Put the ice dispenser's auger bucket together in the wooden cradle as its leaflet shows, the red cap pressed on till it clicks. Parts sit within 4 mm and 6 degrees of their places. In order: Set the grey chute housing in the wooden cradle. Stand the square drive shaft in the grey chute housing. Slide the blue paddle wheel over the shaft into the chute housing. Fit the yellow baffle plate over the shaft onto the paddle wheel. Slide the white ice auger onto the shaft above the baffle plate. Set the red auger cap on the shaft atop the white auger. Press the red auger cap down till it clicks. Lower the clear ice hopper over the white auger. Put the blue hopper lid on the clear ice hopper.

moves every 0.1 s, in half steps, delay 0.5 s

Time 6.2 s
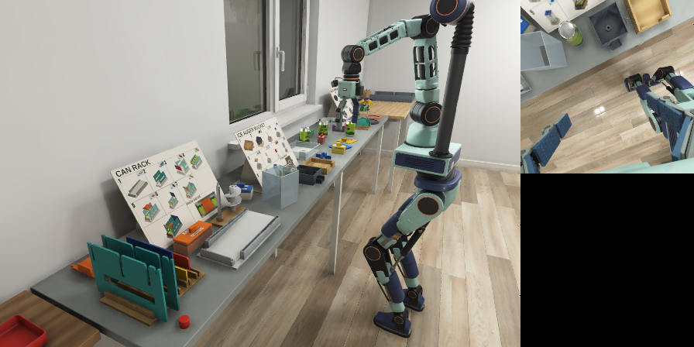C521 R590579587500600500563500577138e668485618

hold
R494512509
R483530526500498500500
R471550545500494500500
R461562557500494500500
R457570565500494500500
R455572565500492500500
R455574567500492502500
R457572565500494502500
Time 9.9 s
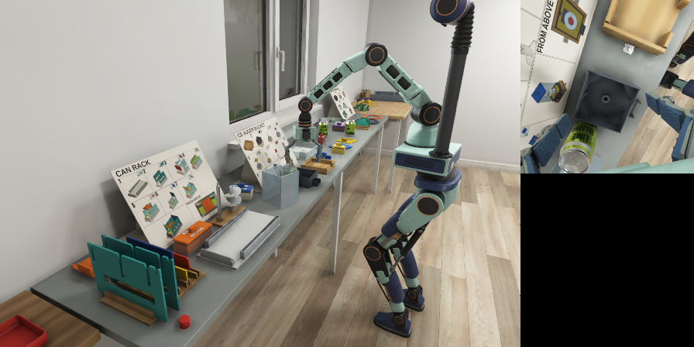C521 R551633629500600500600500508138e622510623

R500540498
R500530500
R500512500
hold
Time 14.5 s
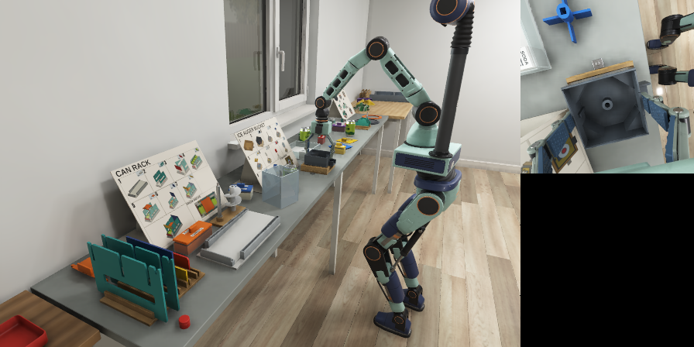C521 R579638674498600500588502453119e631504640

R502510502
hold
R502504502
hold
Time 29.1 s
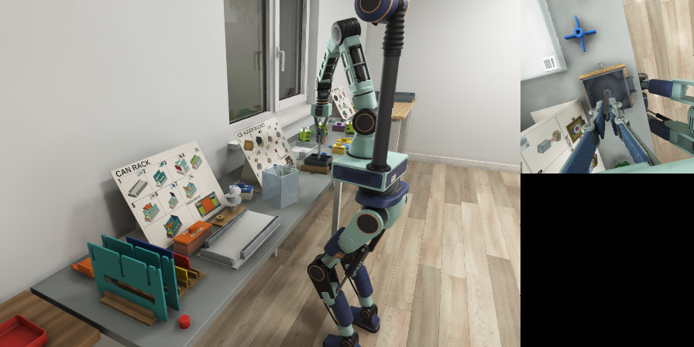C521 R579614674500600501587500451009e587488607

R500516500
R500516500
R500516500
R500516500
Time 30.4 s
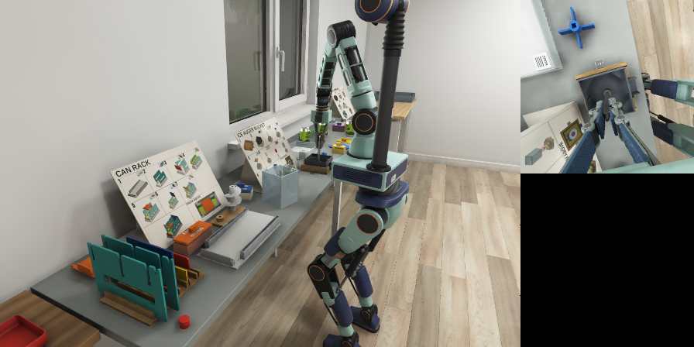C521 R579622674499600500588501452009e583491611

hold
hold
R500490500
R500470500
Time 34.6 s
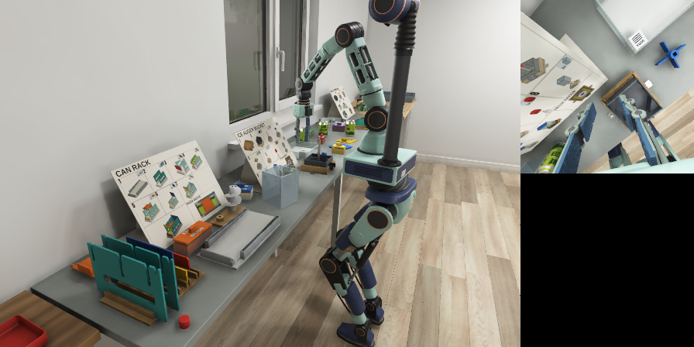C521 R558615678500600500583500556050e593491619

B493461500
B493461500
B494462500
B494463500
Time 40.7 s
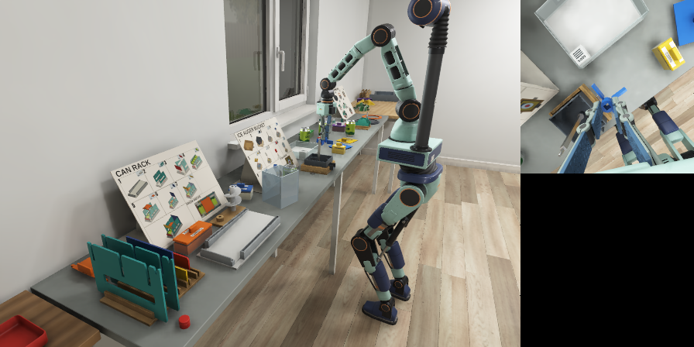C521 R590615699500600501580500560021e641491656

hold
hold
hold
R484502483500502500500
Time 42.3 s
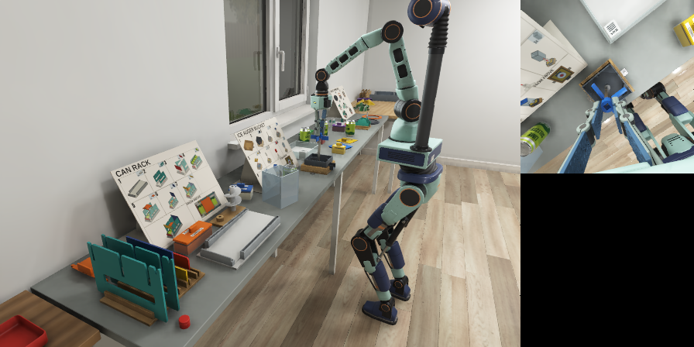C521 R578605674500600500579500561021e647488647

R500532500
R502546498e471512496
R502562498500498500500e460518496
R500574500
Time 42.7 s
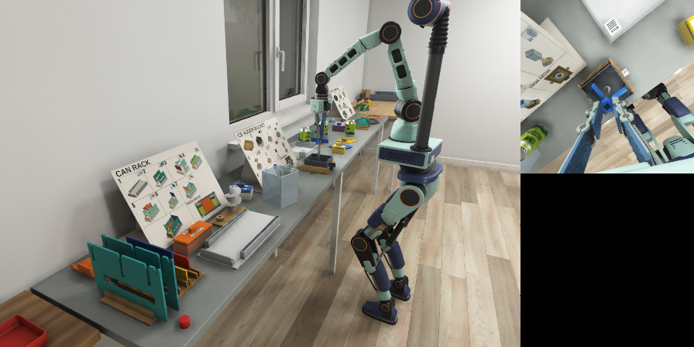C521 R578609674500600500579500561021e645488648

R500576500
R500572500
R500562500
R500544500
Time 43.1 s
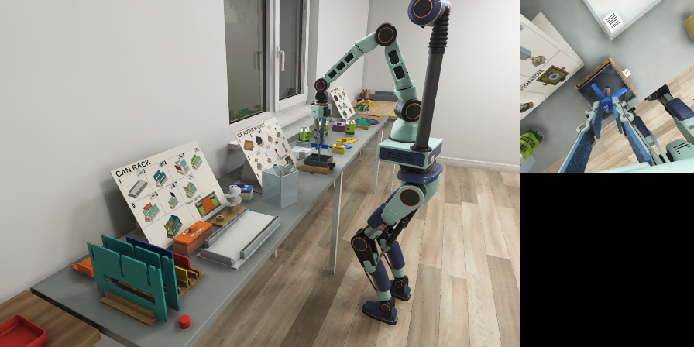C521 R578620674500600500579500562021e638491647

R500530500
R500522500
R500516500
R500508500
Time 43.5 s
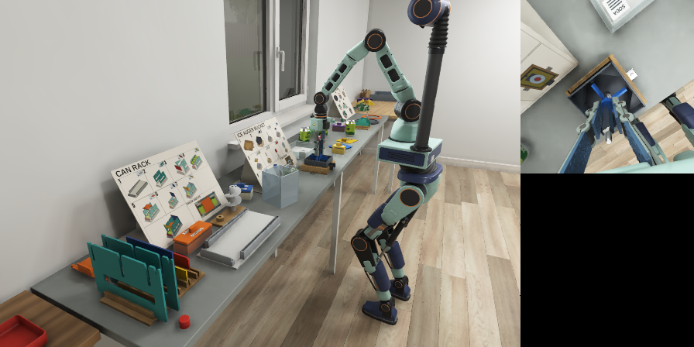C521 R578634674501600500578500562021e630496649

hold
hold
R500508500500500500537
hold
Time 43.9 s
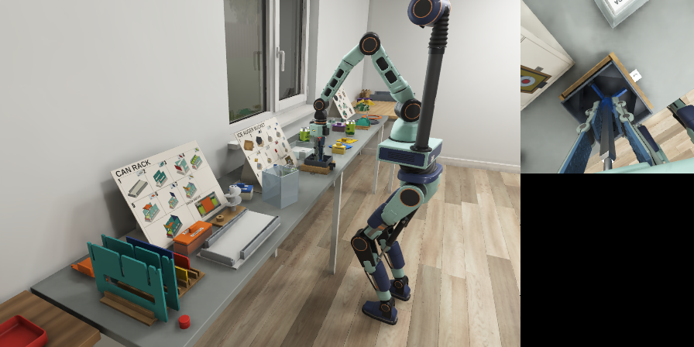C521 R578640674500600500578500562021e625499650

hold
hold
hold
hold
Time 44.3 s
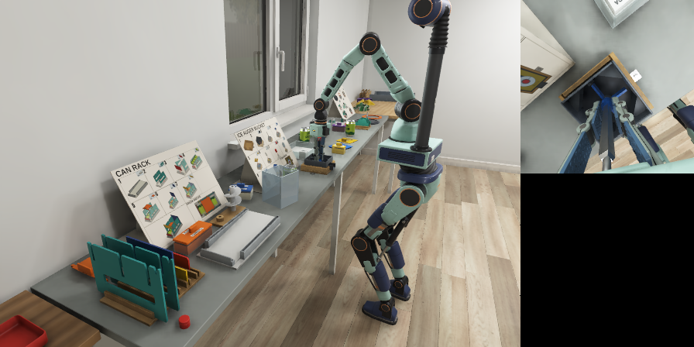C521 R578640674500600500578500562024e624500650

hold
hold
R500490500
R500470500
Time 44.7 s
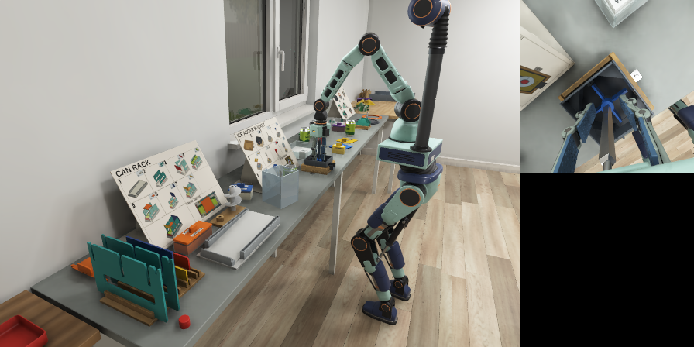C521 R578641674500600500578500562057e624500650

R500444500
R500420500
R500406500
R500398500
R501394504
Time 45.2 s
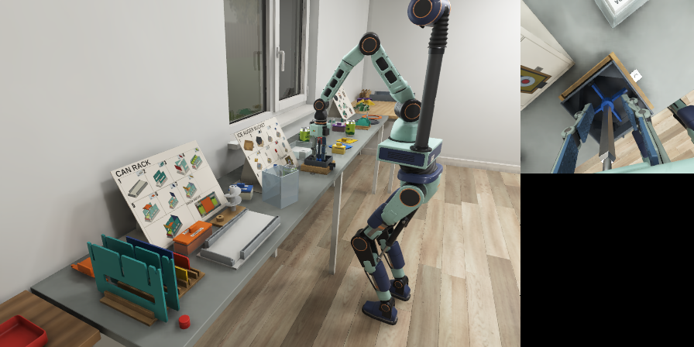C521 R578639674500600500578500562058e624499650

R505396513500502498500
R515416534500508498500
R530444563500520498500
R543476585500526498500
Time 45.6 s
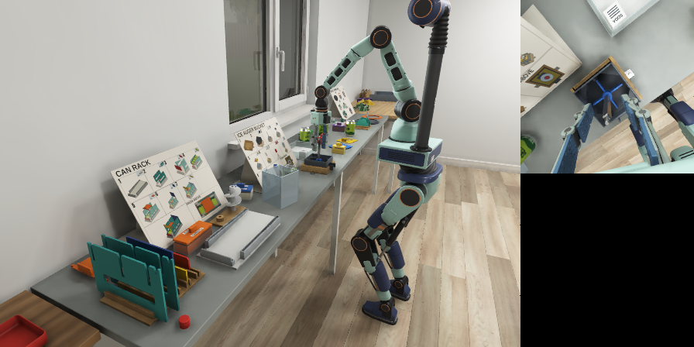C521 R578622674500600500578500562059e635493648

R545498597500528500500
R545516597500528500500
R545524597500530500500
R544528593500528500500
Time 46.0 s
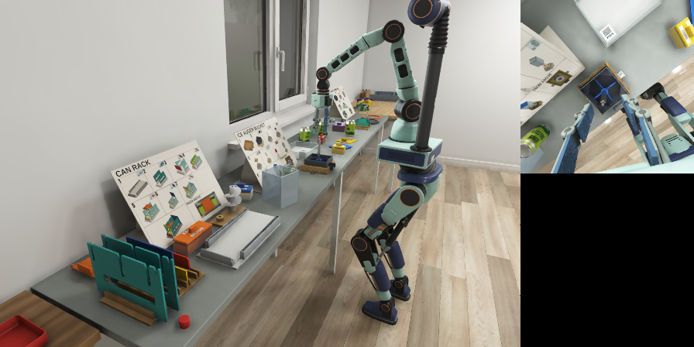C521 R581602679500600500581500559059e649487648

R547530594502528500500
R545530595502528500500e464518530
R544530593502528498500
R544530591502528498500
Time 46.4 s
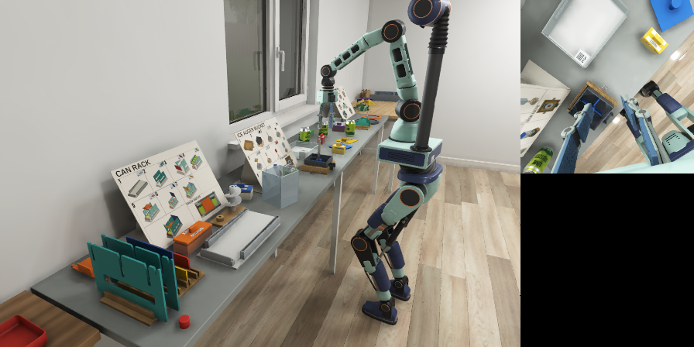C521 R592603702500600499593501537059e649487654

R544530593502528500500
R547530594502528502500
R546530592500528500500
R544530591500528500500
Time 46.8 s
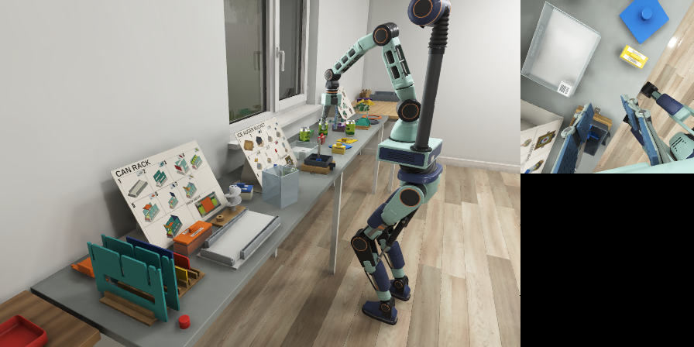C521 R602609722500600499599500517059e642491661

R544532593502528500500
R544530591502528500500
R544530593502528500500
R547530594502528500500
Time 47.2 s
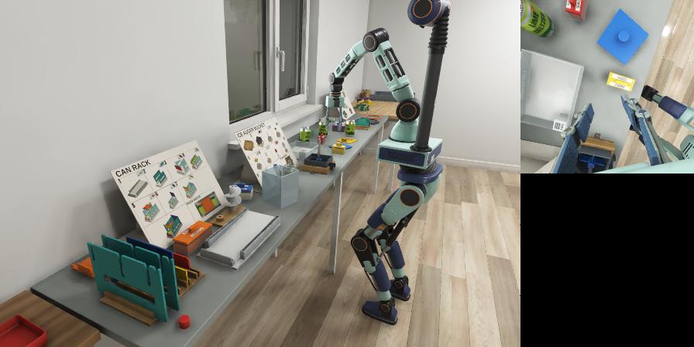C521 R611615739500600499600500499059e637495670

R544530593502528502500
R544530591502528502500
R546532592502528500500
R544530593502528500500
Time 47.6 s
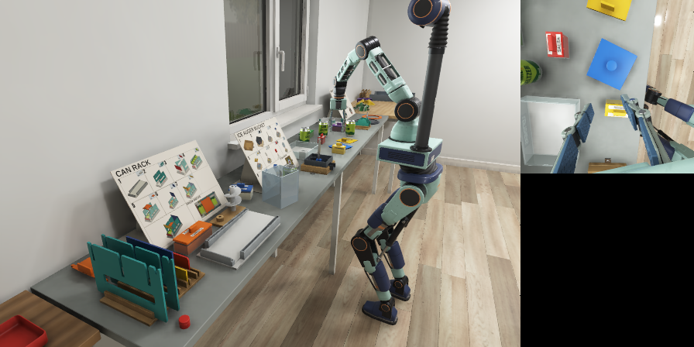C521 R622622762501600499597499475059e633507688

R544530593502528500500
R544530591502528502500
R544530589502526502500
R537524576502522500500
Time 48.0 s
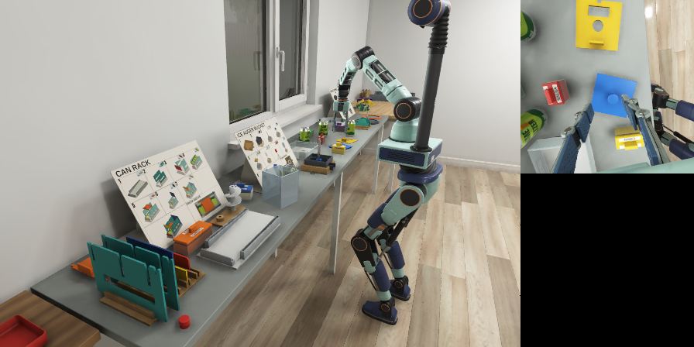C521 R632629782500600499589499455059e634520704

R529518557502518500500
R516510535502510502500
R507504515502504502500
hold
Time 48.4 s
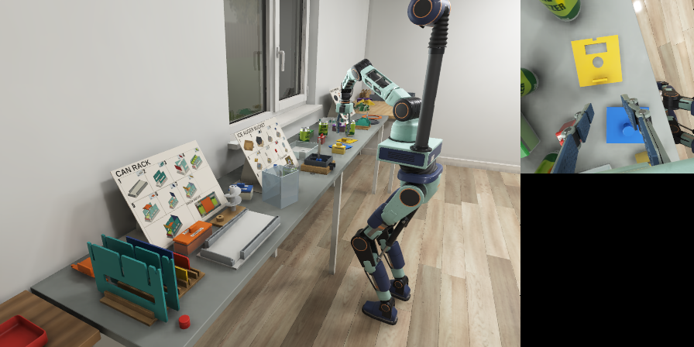C521 R640634799500600499580499440059e638532715

hold
hold
hold
R500514492
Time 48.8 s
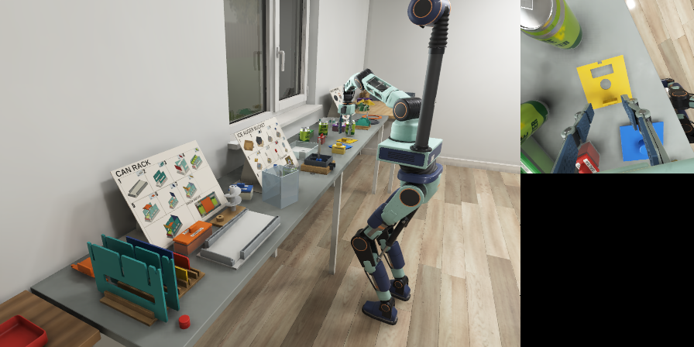C521 R646638809500600499573499431059e645545725

R499530484
R499540486e483508496
R499542494
R500538498
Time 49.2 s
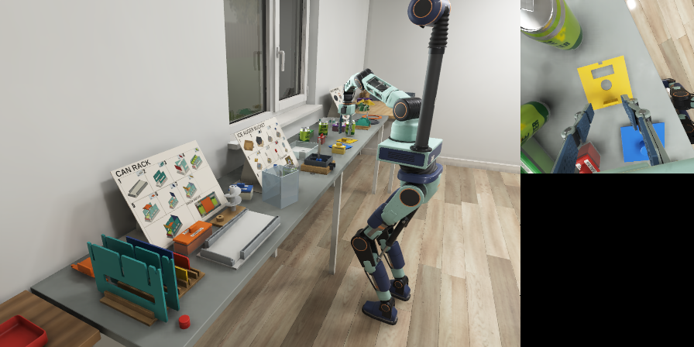C521 R646638810500600500573500431059e645545725

R500526500
R502514500
R500504500
hold
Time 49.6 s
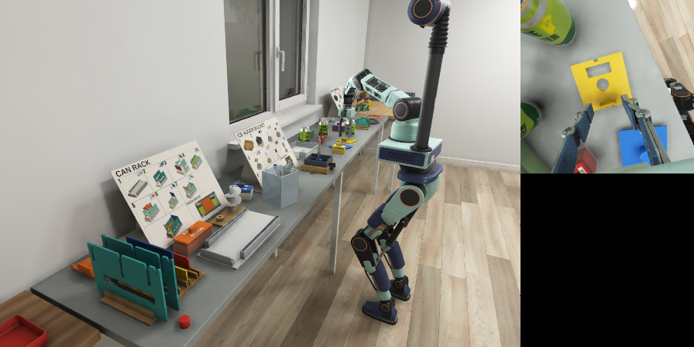C521 R646645807500600500573500431059e643547724

hold
hold
R500500500500502500460
R500500500500502500460
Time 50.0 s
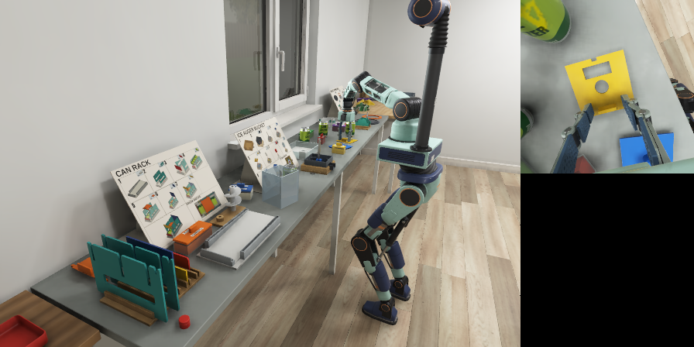C521 R646649807500600500573500431059e643549725

R500500500500500500460
R500500500500500500460
R500500500500500500464
hold
hold
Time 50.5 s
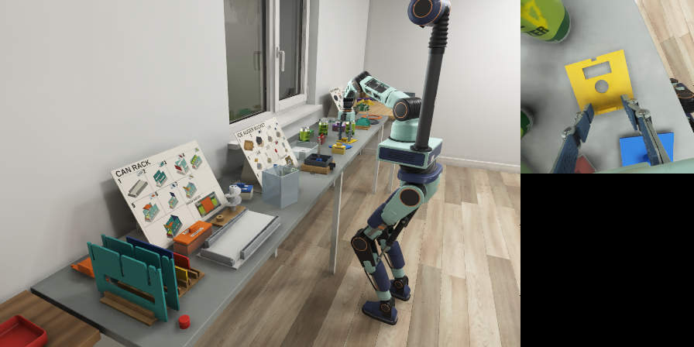C521 R646649807500600500572500431057e643548725

hold
R497476497500498500500
R495448487500494500500
R486430464500482500500
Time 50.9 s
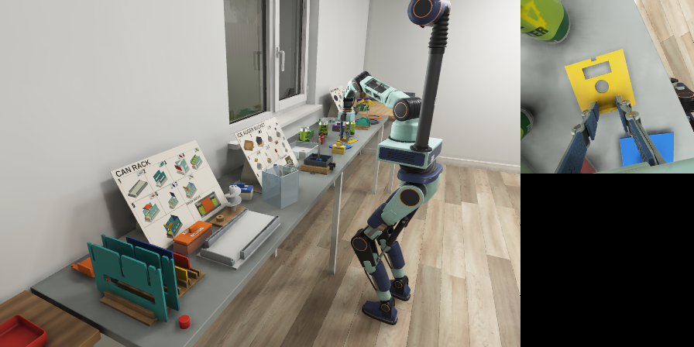C521 R646649807500600500572500431035e643548725

R475428442500472500500
R466436426498466500500
R463448414498464500500
R462460406498464500500
R461464402498462502500
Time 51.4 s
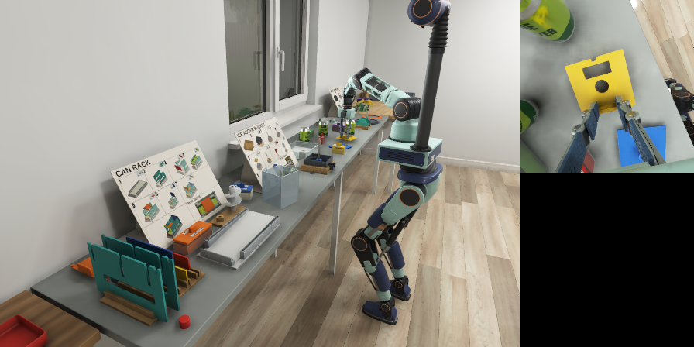C521 R645642805500600500575500433035e642544723

R458468401498462502500
R459474404498464502500
R459476402498464500500
R461474402498464500500
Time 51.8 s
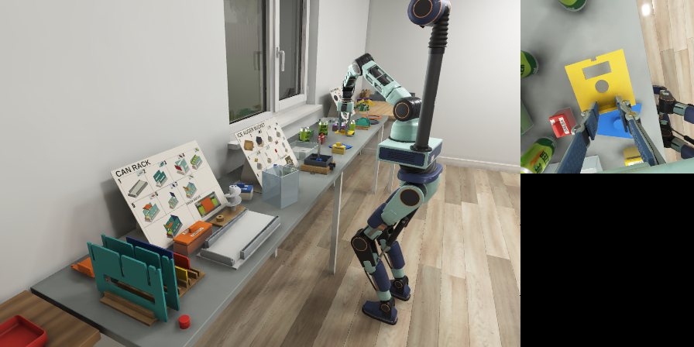C521 R637628786498600500590502457035e637520707

R459474404498464502500e510456432
R459474404498464502500
R459474402498464502500
R459474402498464502500
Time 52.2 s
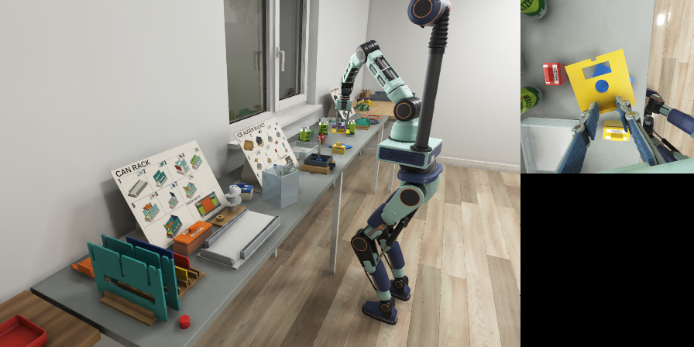C521 R629623767497600500598503481035e637509695

R461476402500464502500
R461476402500464502500
R458474401500464502500
R459474402498464502500
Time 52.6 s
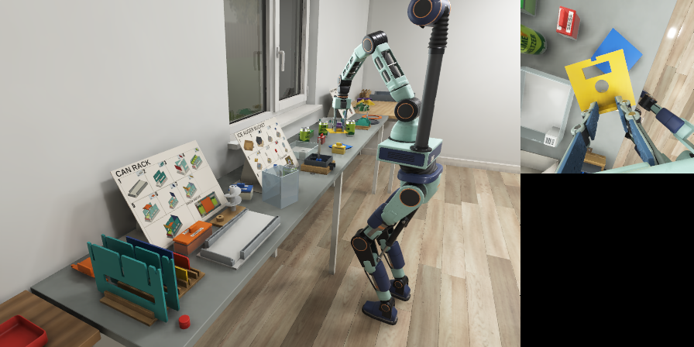C521 R620617746495600499600505508035e640498679

R459474402499464504500
R459474402501464504500
R461474402501464504500
R461476404500464502500
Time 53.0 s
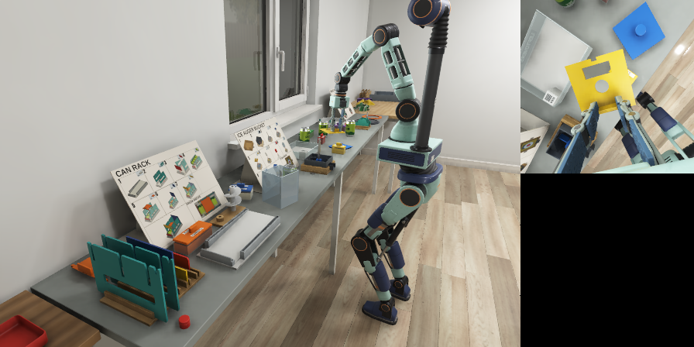C521 R611612725494600499594506534035e647490666

R458476401500464502500
R459480402501466504500
R460482406501466504500
R463486412501466504500
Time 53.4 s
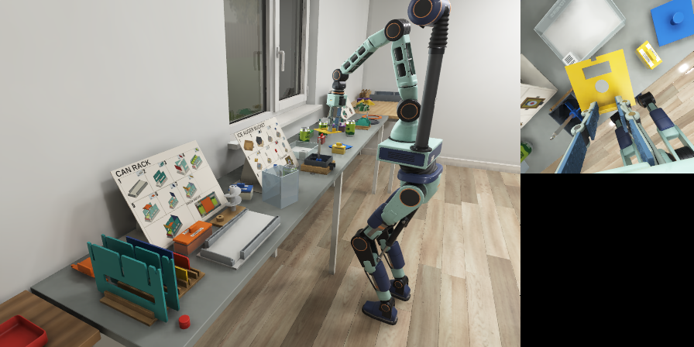C521 R601607704492600498581507559035e656486656

R471496431500476502500
R482506455498486502500
R489506476498492502500
hold
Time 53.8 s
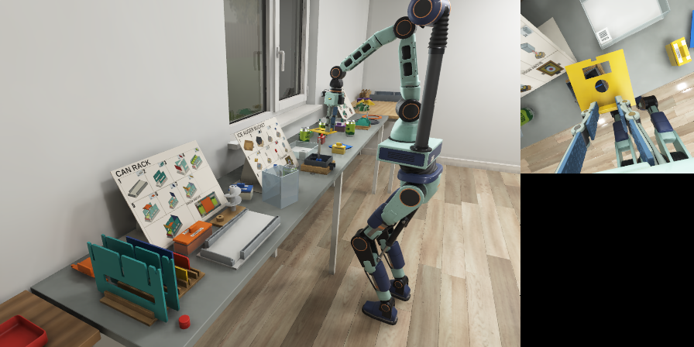C521 R592602683491600498562508578035e663484650

hold
hold
hold
R500514502
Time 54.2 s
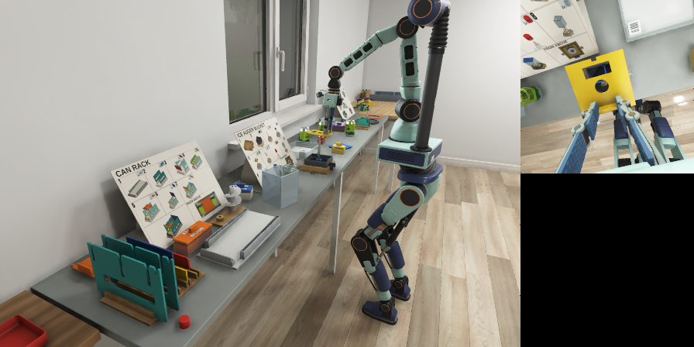C521 R587602670490599497549508587035e663484648

R500530502498502498500
R498552502
R500570500498500500500
R502588500
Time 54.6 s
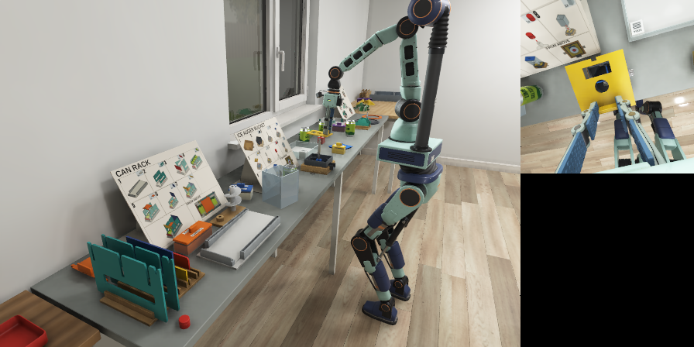C521 R587602670490599496548508587035e663484648

R500590500
R500578500
R500554500
R502528500
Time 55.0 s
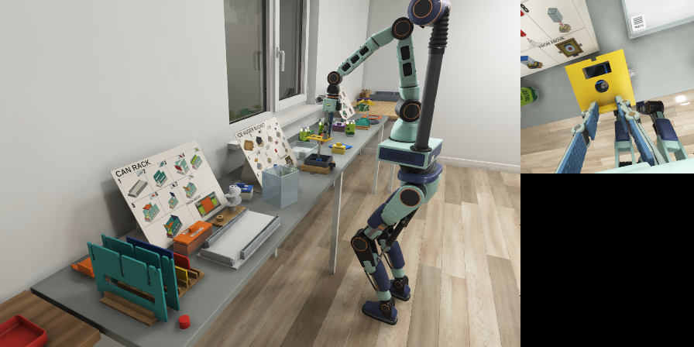C521 R586612670491599495549509587035e655485650

hold
hold
hold
hold
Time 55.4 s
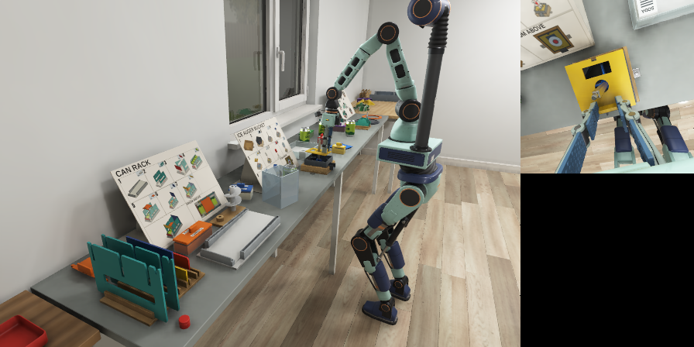C521 R586628670490599495549509587035e645489652

R498500500502500498500
R498506500
R498512500
R500516500
R502516500
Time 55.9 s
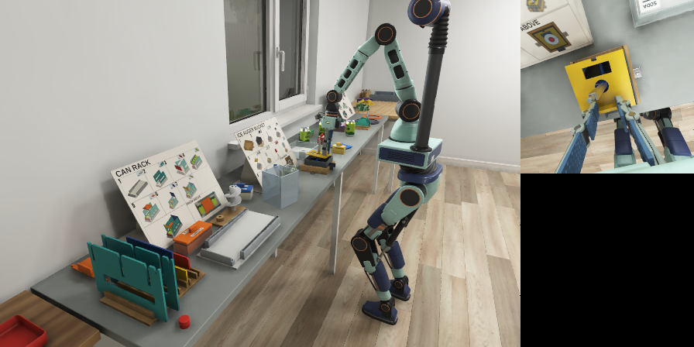C521 R587630670490599495549509587035e642490653

R504510501
R507504503
R505502503
R502504500
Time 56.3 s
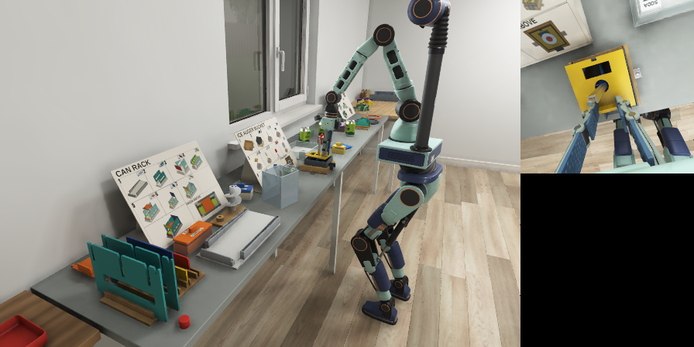C521 R586631670491600496549508587035e640491653

R500508500502500498500e486506491
R500512500503500493500
R498512500502500491500
R496512499504500489500
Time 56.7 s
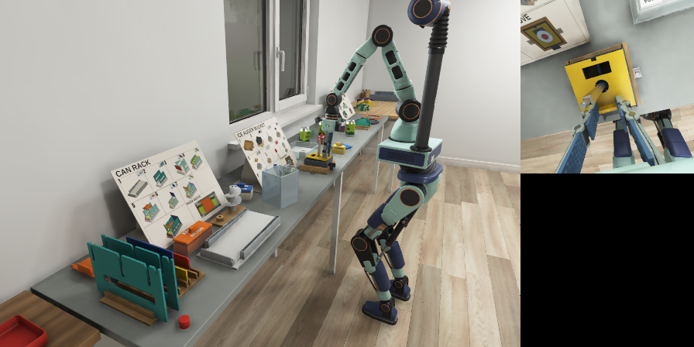C521 R587633670491599496549508587035e639491654

R496514499504500489500
R496518499502500491500
R500512500501500496500
hold
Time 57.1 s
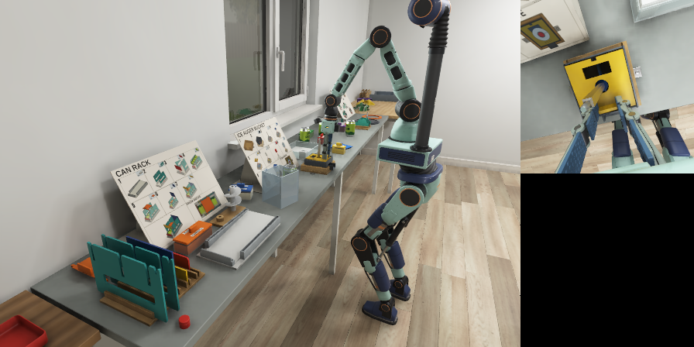C521 R587635670494600497549506587035e636492652

R500506500
hold
R500506500500500500517
hold
